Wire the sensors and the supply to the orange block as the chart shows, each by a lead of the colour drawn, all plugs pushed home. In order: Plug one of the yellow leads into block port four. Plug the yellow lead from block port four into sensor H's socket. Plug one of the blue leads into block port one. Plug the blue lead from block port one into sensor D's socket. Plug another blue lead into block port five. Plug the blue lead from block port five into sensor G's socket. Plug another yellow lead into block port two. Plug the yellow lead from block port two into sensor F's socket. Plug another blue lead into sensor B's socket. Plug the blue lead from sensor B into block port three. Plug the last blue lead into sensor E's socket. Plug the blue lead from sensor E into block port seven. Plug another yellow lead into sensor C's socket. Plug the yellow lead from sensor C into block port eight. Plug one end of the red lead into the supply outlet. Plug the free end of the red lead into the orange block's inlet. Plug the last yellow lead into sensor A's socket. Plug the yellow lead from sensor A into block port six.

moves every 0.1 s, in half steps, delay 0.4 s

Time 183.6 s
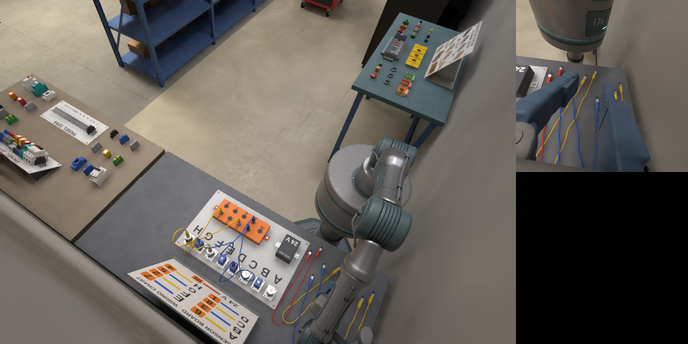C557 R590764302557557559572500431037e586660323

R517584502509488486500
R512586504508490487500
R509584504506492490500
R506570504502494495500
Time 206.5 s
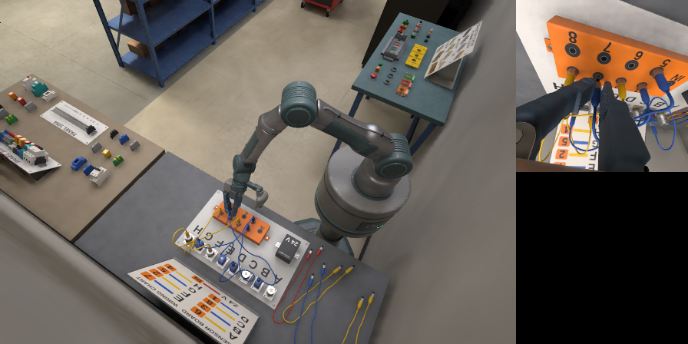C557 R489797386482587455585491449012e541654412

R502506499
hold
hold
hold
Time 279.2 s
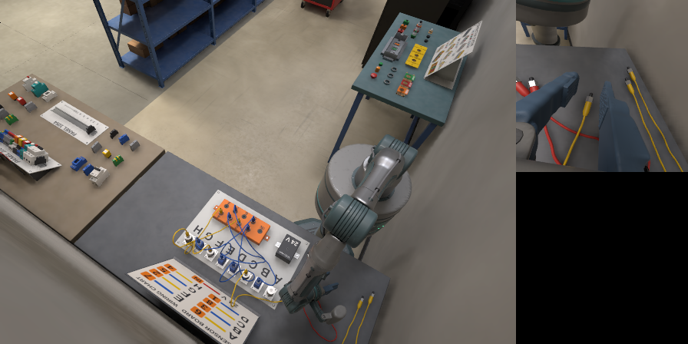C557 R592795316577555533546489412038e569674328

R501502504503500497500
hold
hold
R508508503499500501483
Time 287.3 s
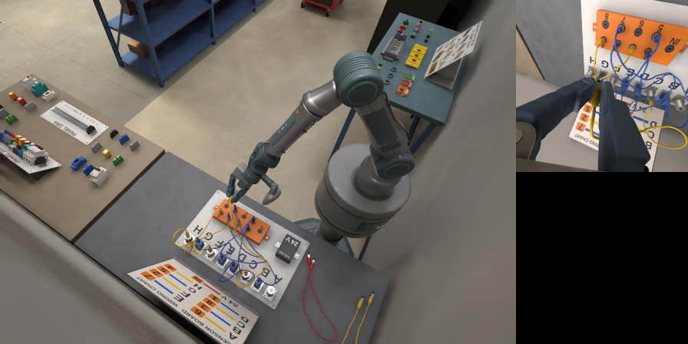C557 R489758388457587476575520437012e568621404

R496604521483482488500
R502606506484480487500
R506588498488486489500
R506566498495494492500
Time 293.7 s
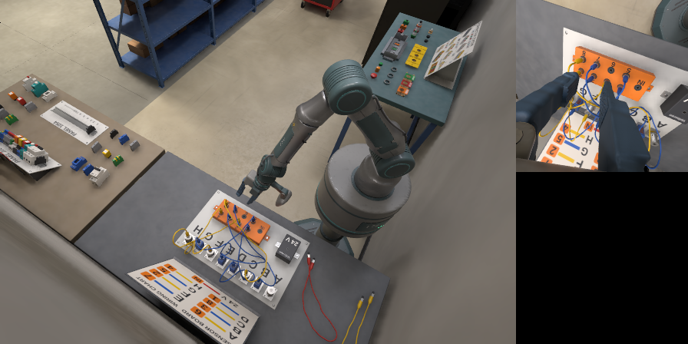C557 R510771389470595502583527452038e568622392

R565500452534488490500
R563500452533488489500
R561498452531488490500
R552498460527492491500
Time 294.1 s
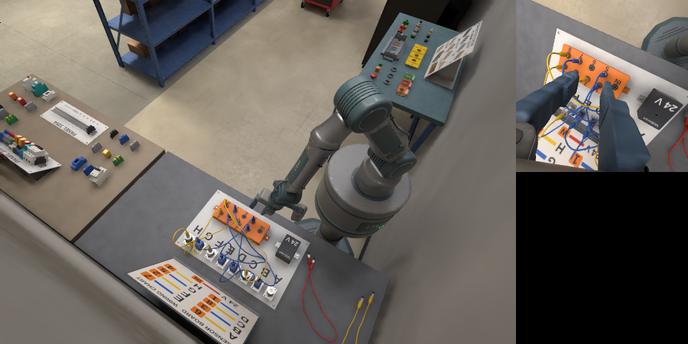C557 R524770378475594524588532466038e573622376

R538498473519494493500
R519498489509498496500
hold
R502498504
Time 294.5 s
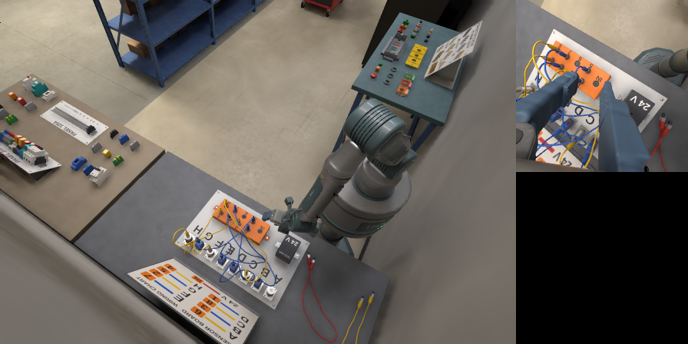C557 R537770368478588543593532482038e578626361

hold
R501498502500500500500
R501498502
R510498493502496499500
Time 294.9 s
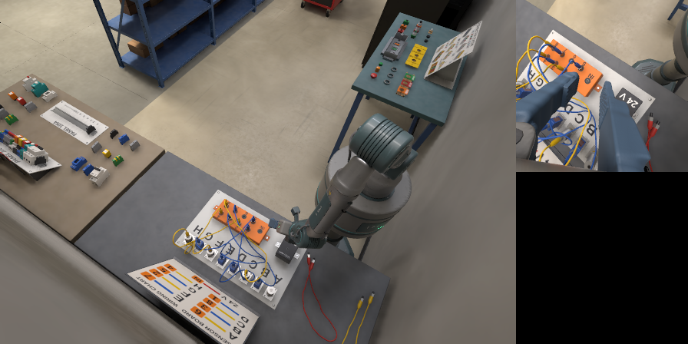C557 R540770365479585548594531485038e579627358

R527498478504490498500
R547496459512490497500
R562496447522494495500
R569500441530502490500
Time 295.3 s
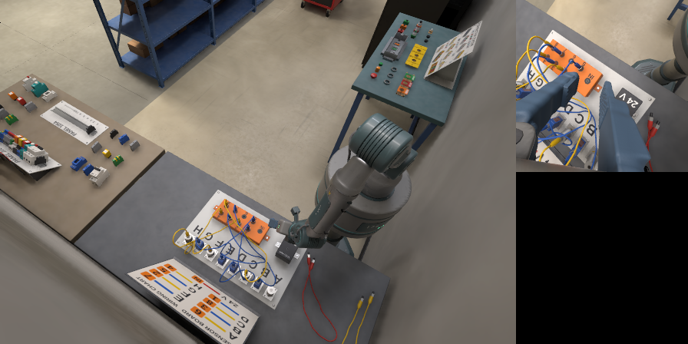C557 R540770365480585548594531485038e580627357

R571506440531506487500
R568514445530512485500
R564522452528516483500
R558530459526518481500
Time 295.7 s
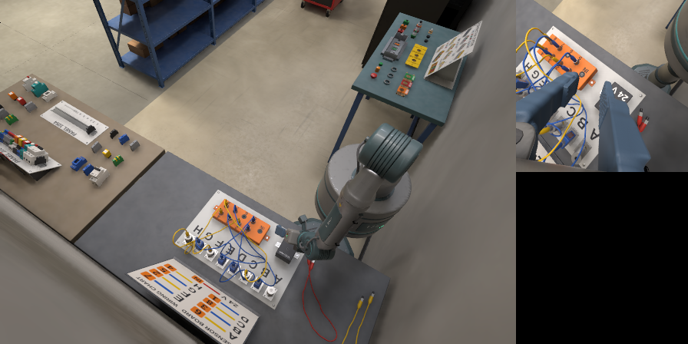C557 R550770356479580556595530494038e586631345

R550536466523520479500
R543542471520522478500
R535544477516524480500
R531546481515526478500
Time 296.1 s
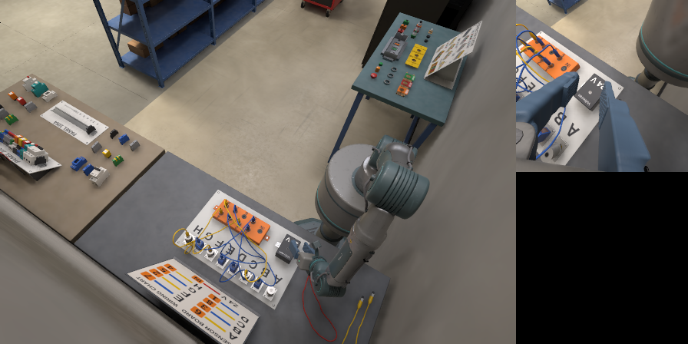C557 R563773344492567573597521491038e588646330

R526546486514526479500
R524546490511526478500
R521544492509528478500
R517546493507522482500
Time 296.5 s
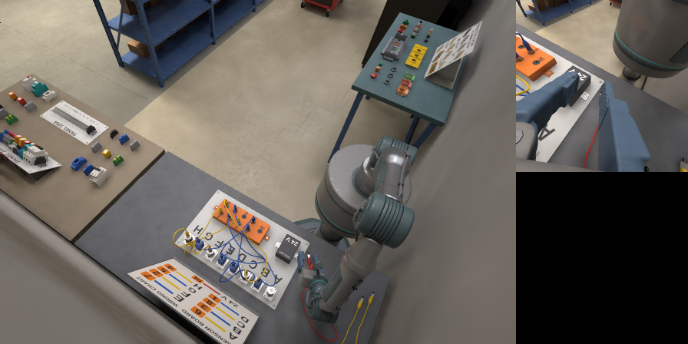C557 R572782338513556582597509479038e584664322

R513546494505510490500
R511536496
R506518499
hold
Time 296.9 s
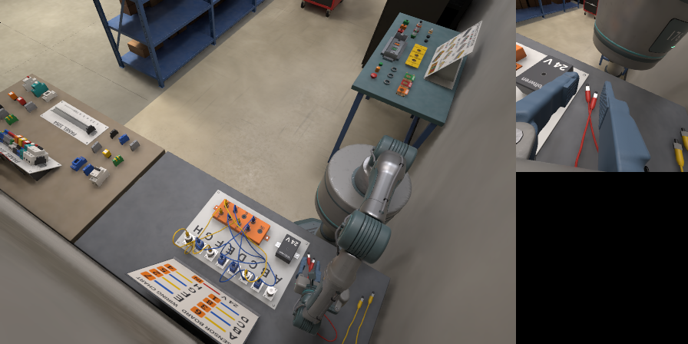C557 R576792335536545582592497461038e577681320

hold
hold
hold
hold
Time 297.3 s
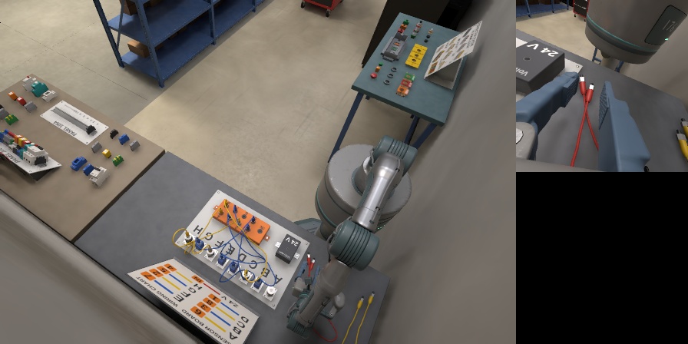C557 R578798333539542582591495459038e577687319

R501498506
hold
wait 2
R504506516500498500483
R508514529
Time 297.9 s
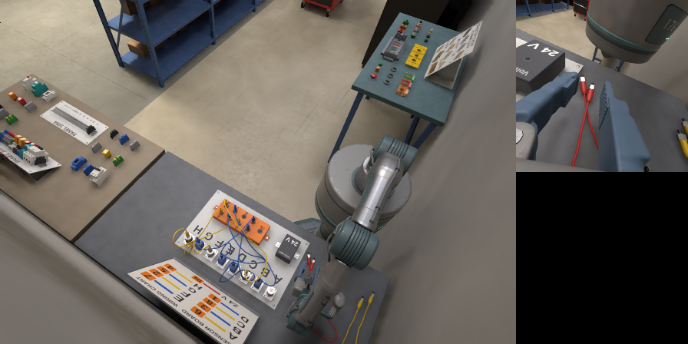C557 R578798334539542582591495459038e577687319

R511520537500498498500
R510520533500498498500
R507522523
R503524510
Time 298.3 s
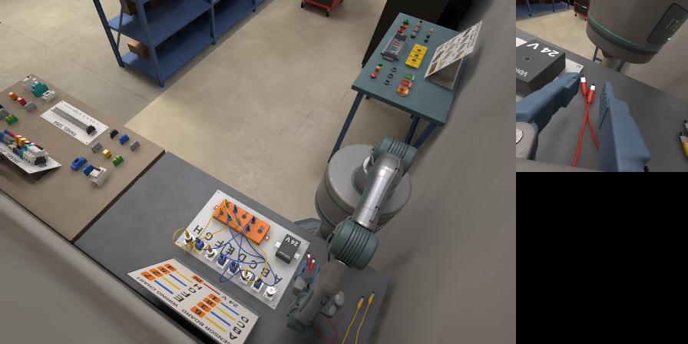C557 R578800336538542582592495460021e576687319

R500520502
R502514502
R510506499
R516502497
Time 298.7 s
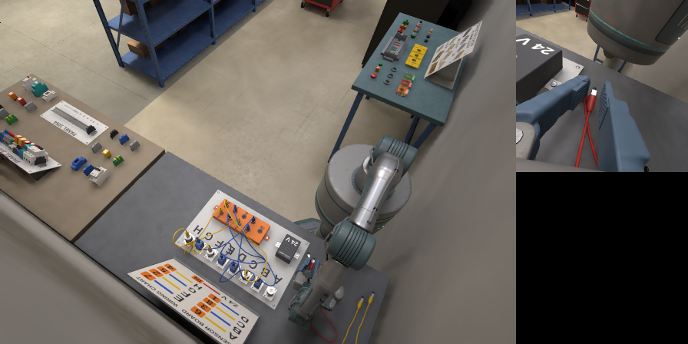C557 R579805341538542583592494461021e575690319

R520498495
R520498495
R520498495
R518498495
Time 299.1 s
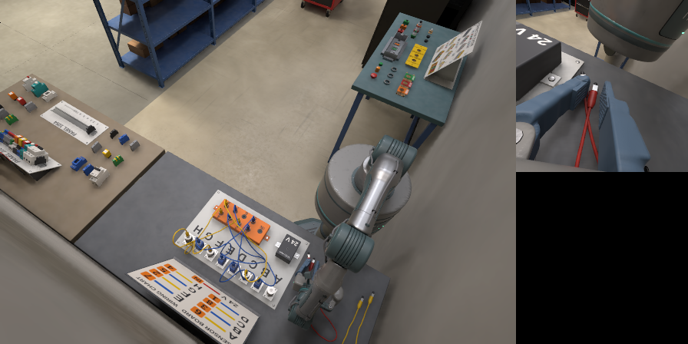C557 R581807340538542583592494461021e576693319

R512498497
hold
R498504504
R495512508
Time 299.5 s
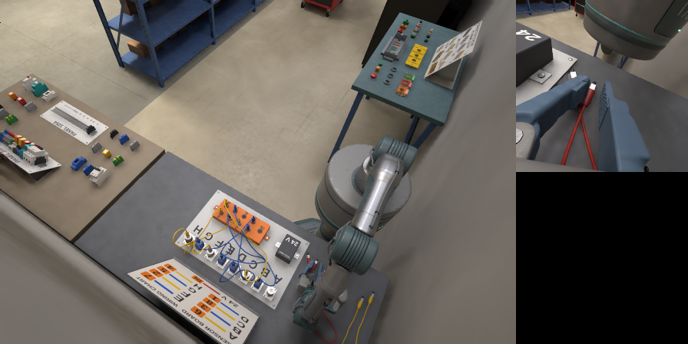C557 R584807339538542583592494461021e579692317

R497514508
R500510506
hold
R502504504500500500479
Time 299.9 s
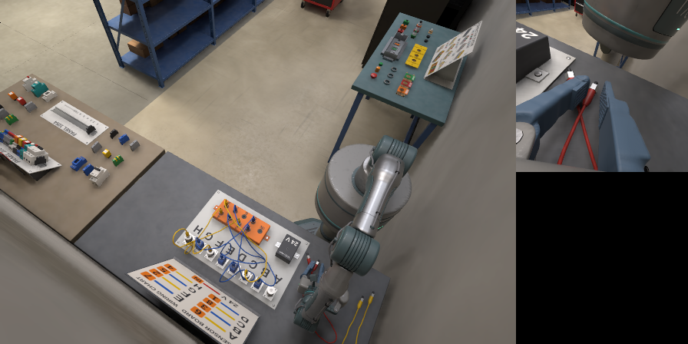C557 R584808339538542583592495461020e579693317

hold
hold
R502502504498500498500
R502500504
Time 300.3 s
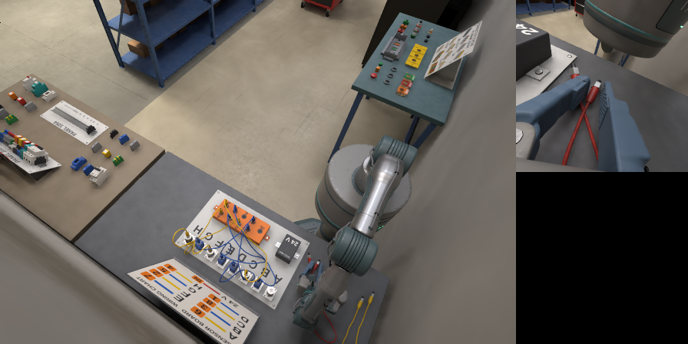C557 R584809339538542583592495461020e579694317

R502490502
R502478502
R502458502
R500446504
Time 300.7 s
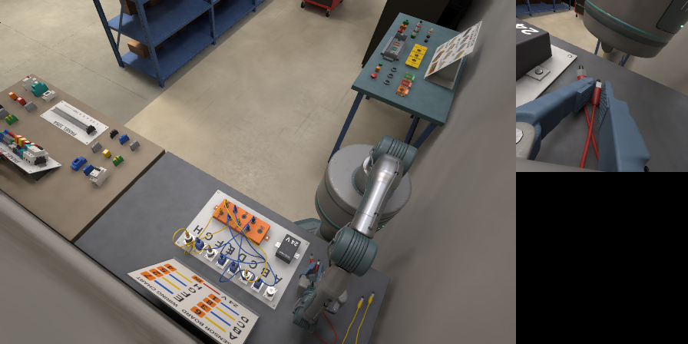C557 R584809339537542583592495461012e578695317

R500458502
hold
hold
hold
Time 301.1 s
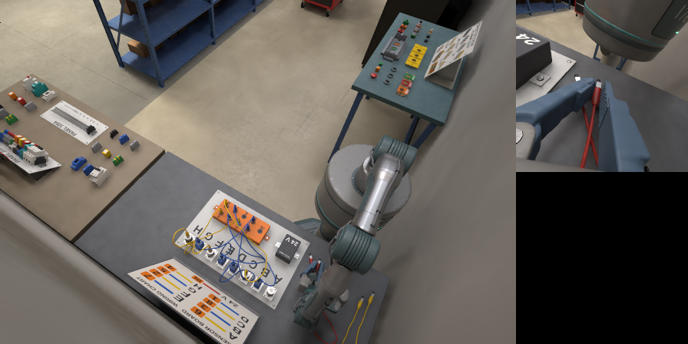C557 R584802339538542583592494461012e579687318

R500494504
R498476506496498502500
R496456506492494507500
R492450505483482512500
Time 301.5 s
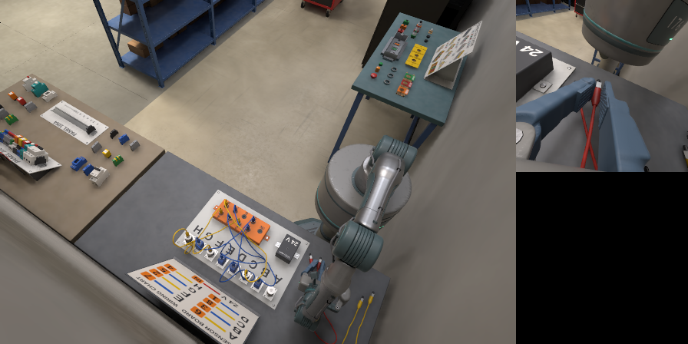C557 R584801339538542583592494461012e579686318

R489452506476468516500
R487454505471462518500
R486454503467462517500
R485454505464464513500
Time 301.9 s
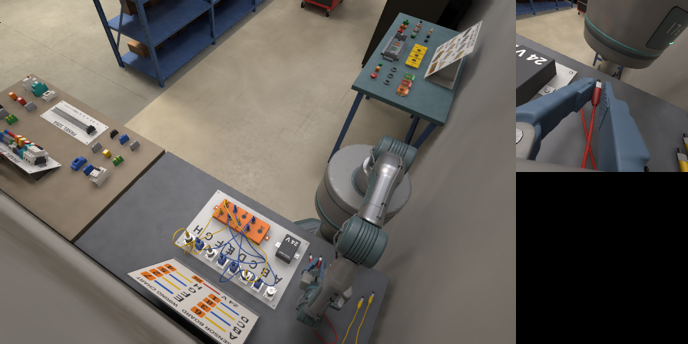C557 R583794340531548582594496466012e581675319

R481454505463464512500
R477454509461468509500
R475452510458470507500
R470454513454476506500
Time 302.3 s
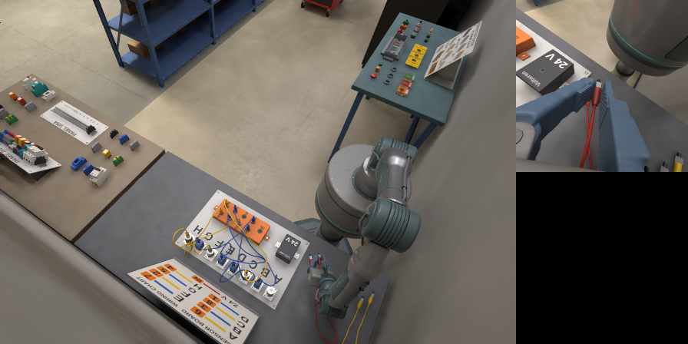C557 R580785340504568573600502493012e592652324

R464458516452482504500
R453466519450488502500
R443474521450492501500
R436486522448498498500
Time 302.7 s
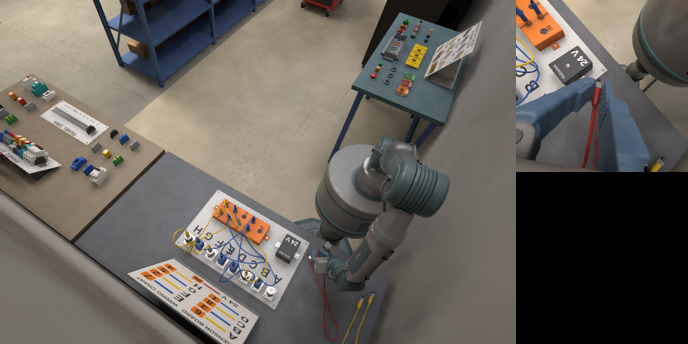C557 R574776342486586548599509512012e597631339

R432496521448504496500
R432512525446508494500
R438524530447508490500
R454534527451508487500
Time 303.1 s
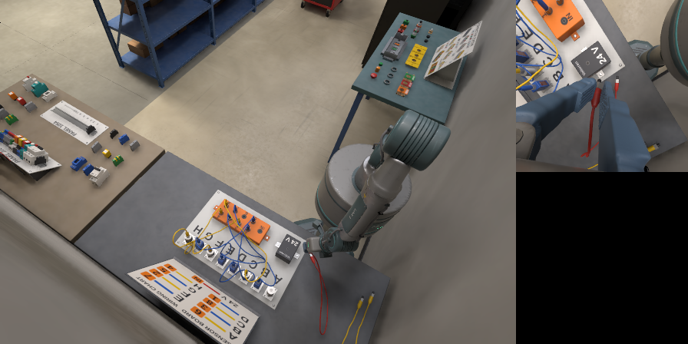C557 R563772346484598514598514514011e592618360

R475540521455506484500
R495546516459506480500
R510550516463506479500
R512548514476506484500
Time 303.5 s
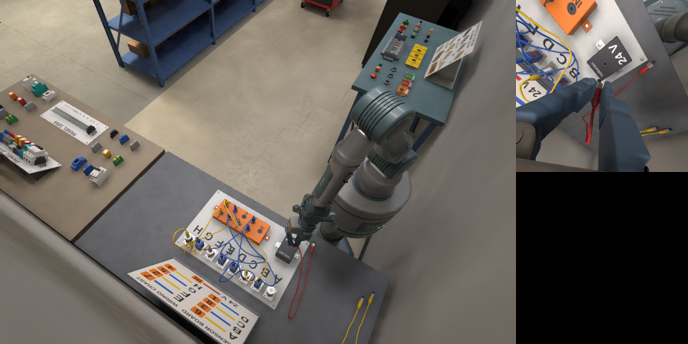C557 R551777351491597478599510504011e575621375

R510542510492504490500
R508524504
hold
hold
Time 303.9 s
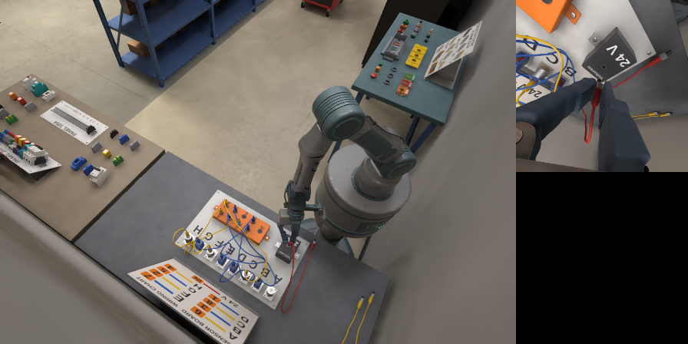C557 R551787353502589455600497499011e556634385

hold
hold
hold
R502502502494500500500
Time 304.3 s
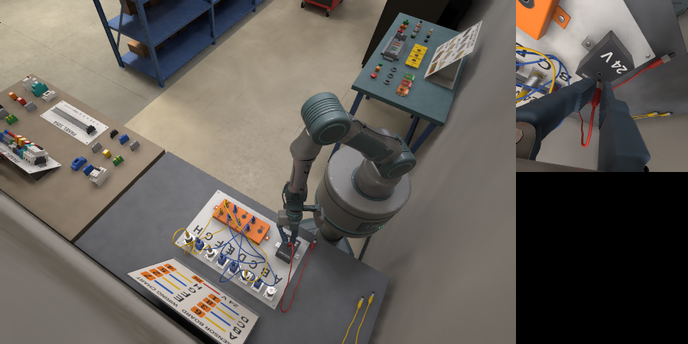C557 R552790354504589455600495498011e554637384

R500504502488500502500
R500506504484500504500
R500504504484500504500
R502508502
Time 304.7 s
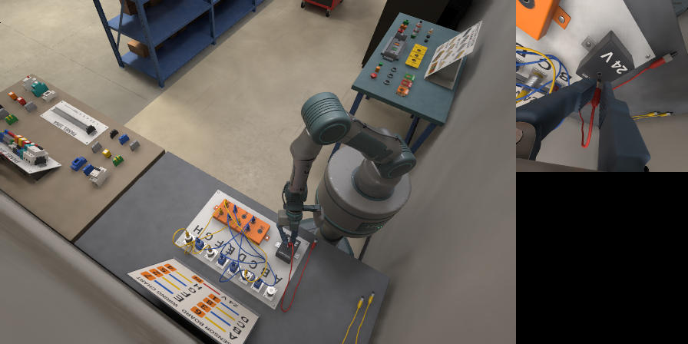C557 R552790354504589454600495498011e553638385

R502510500496500500500
R502512500
R502510500
R502508502
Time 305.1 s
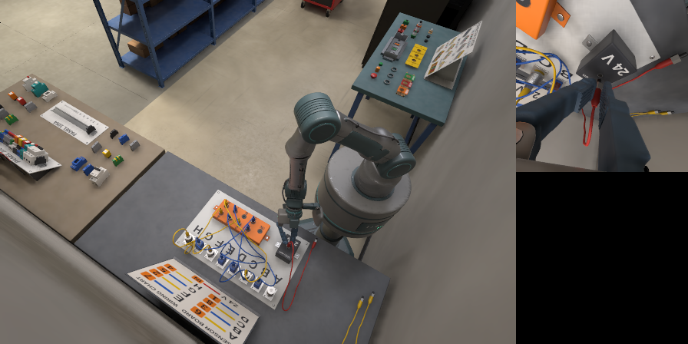C557 R551792354502584446600497499011e549643389

R502506502
R502506502
R502506500
hold
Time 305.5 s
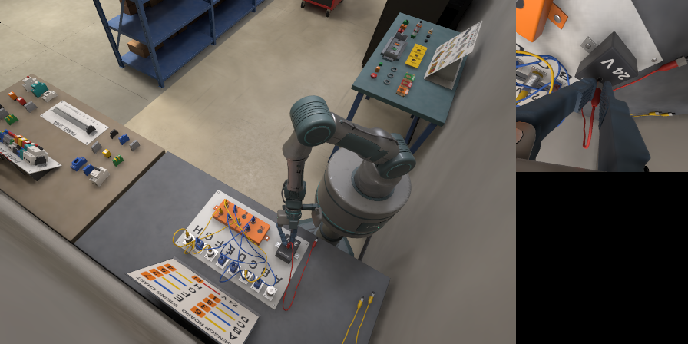C557 R551794354502584446600497499011e547645389

hold
hold
R500504502
R500506502
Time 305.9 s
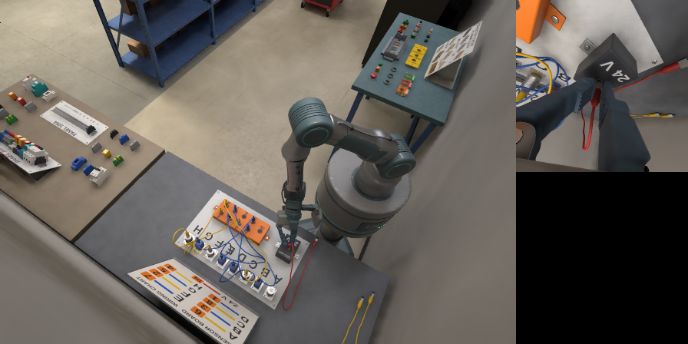C557 R551795354502584445600497499011e546647389

R500506502
R500506502
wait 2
R500492502
R502480502
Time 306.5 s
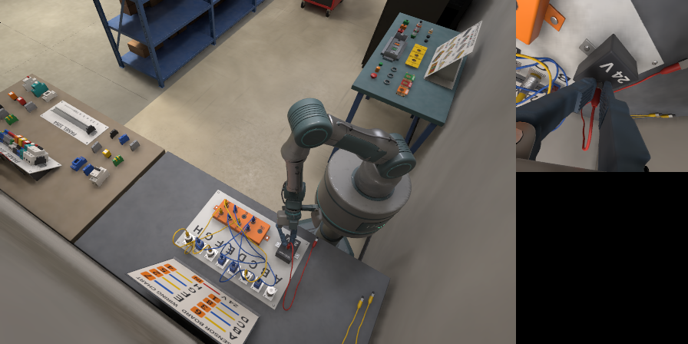C557 R551796354502583445600497499011e545647389

R502468502
R502464502
R502476500
hold
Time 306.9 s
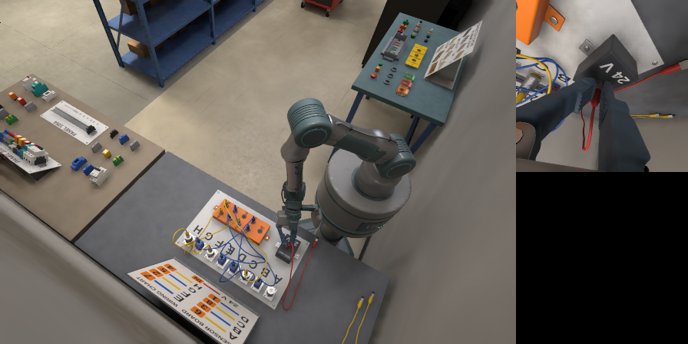C557 R551796354502584446600496499011e546646389

hold
hold
R502498502
hold
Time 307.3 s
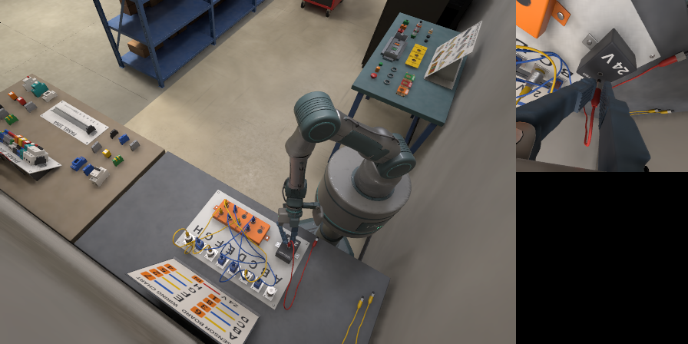C557 R551790354502584446600497499011e550641389

R502502502
R502512502500500502500
R502518500
R502516500
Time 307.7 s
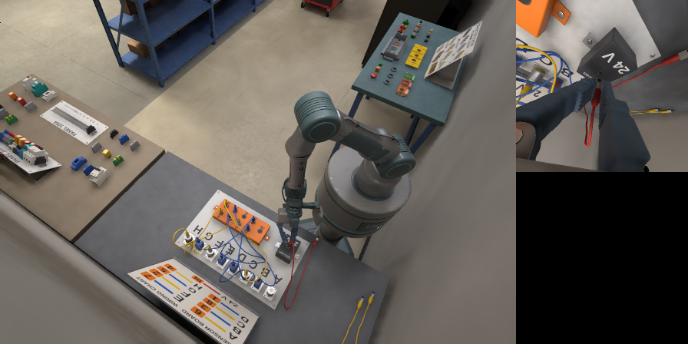C557 R551790354502584446600497499011e549641389

R502510500
R502506502
R502506502
R502506502
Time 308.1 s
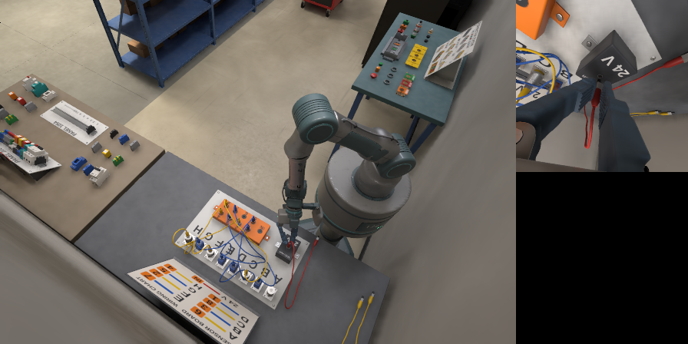C557 R551793354501584446600498499011e547645389

R502504500
hold
hold
R502504500
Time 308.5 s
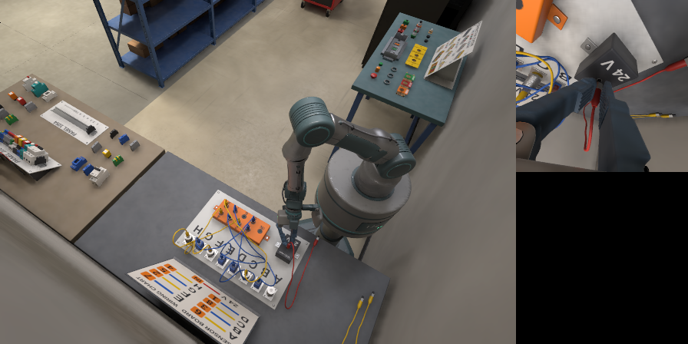C557 R551795354501584446600498499011e546646389

R502506500
R500508500
hold
hold
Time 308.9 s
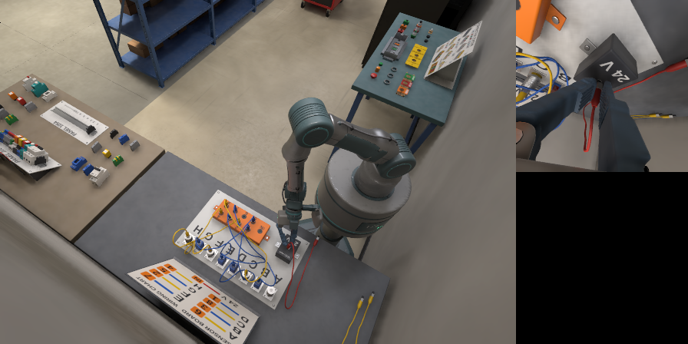C557 R551795354501584445600498499011e546647389

hold
R502502502500500500510
R502498502502500500509
R502498500508500502500
R502498496516502504500
R504498494520502504500
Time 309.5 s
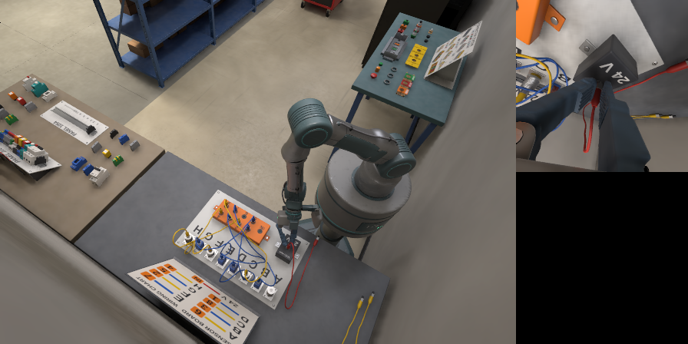C557 R551796354501584445600498499011e545647389

R504498494520500504500
R502498496512500502500
R500496500
hold
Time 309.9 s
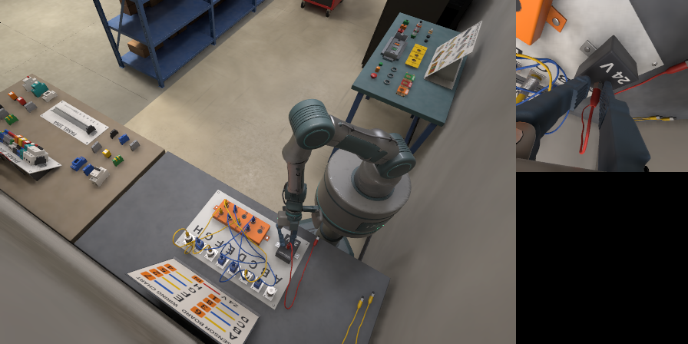C557 R551796354500587451600499498020e549644383

R500498502
hold
R502498500500500500480
R502498502
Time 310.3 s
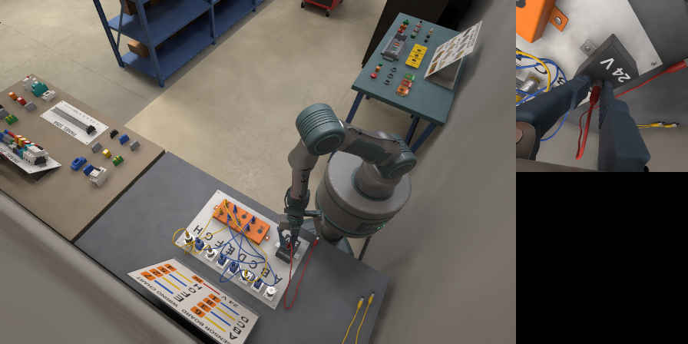C557 R551796353499591458600500498020e551643380

hold
hold
hold
hold
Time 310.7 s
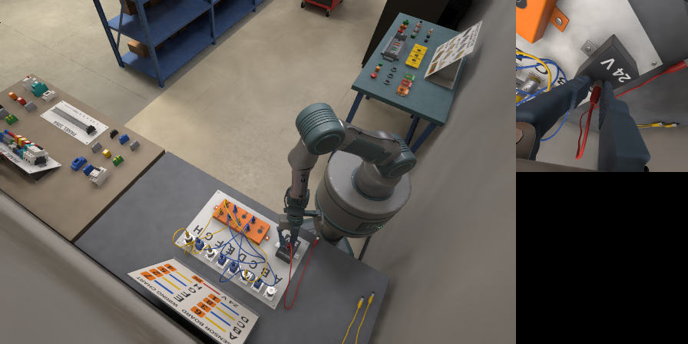C557 R551796353499591458600500498019e551643380

hold
hold
R500502502
R500504502
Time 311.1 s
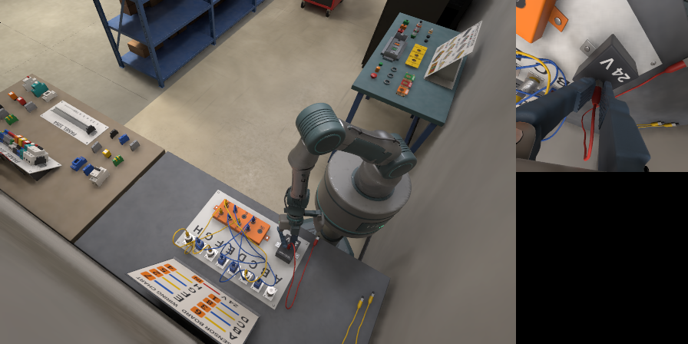C557 R552796353500591458600500498012e551643380

R500510502
R500514500
R500516500
R500516500
hold
R502510500
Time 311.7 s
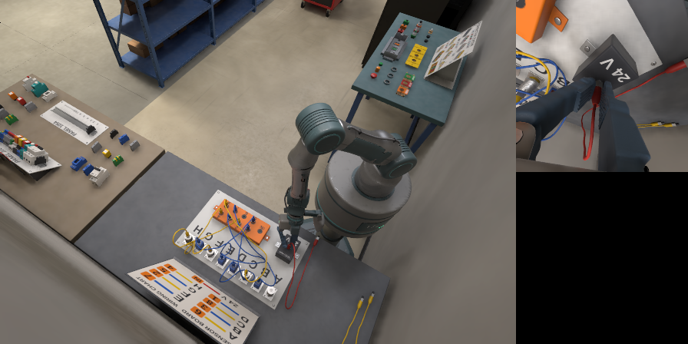C557 R552796353499590457600500498012e550644380

R502506500
R502502502
R502498502
R502496502
hold
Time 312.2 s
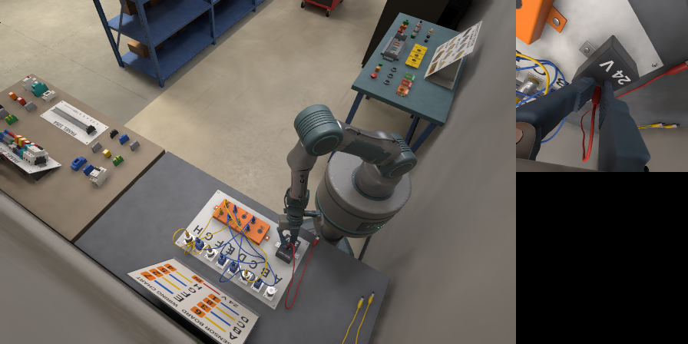C557 R552797353499590457600500498012e550644380

hold
hold
hold
R502494502
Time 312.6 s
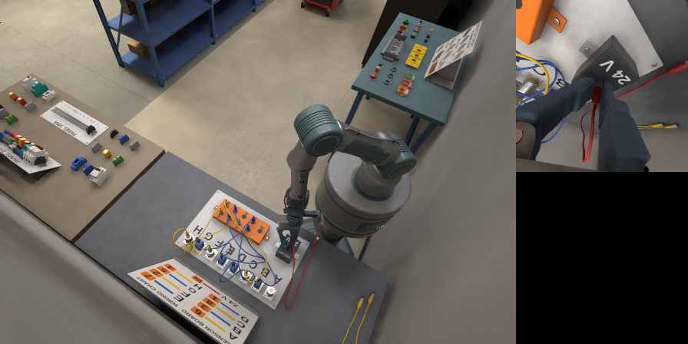C557 R552797353500591458600500498012e550644380

hold
hold
R502494502500500502510
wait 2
R502498504498500500500
R504498504
R506494504
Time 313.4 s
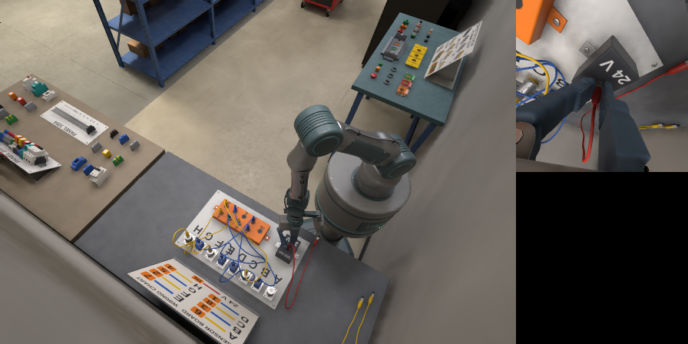C557 R552797353499591458600500498017e550643379

R502482506500502502500
R494466508498502504500
R486450510502502508500
R478438509508500512500
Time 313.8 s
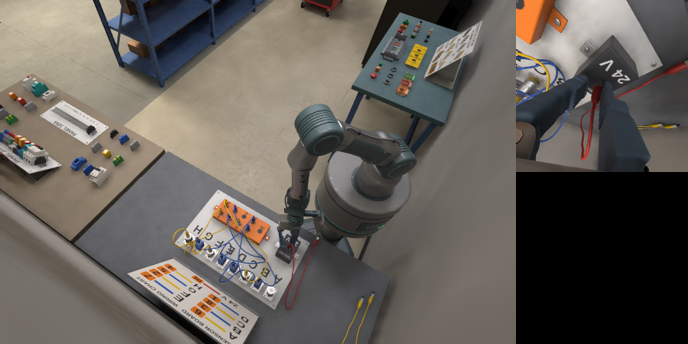C557 R552797353499590457600500498022e550643380

R480438502518498514500
R492446500526496511500
R504454498532494510500
R510456496534494508500
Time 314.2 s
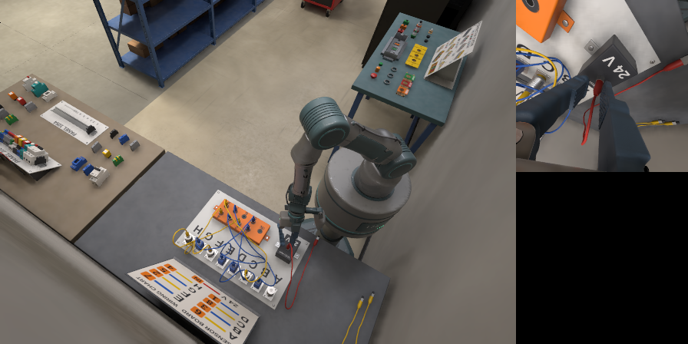C557 R550789354495591458600504497022e557634382

R514460492530494506515
R520470490524496505500
R522480493522496503500
R520484493520496503500
